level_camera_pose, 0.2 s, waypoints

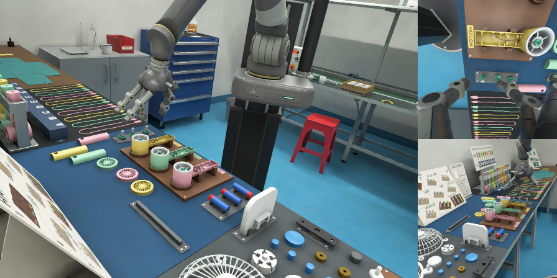R -159 394 1023, -11 99 11, -71 -1 -71, 57, tips 0 -50 176, 30 124 157, 0 30 178, -30 125 157. Base. Camera 502, 5 42 91, 99 -12 0
R460598506489599511429499429057t500500500i500500500m500500500r500500500 B500500500

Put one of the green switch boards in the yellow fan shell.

R457603512488599512429500430042t500512500i500501500m500495500
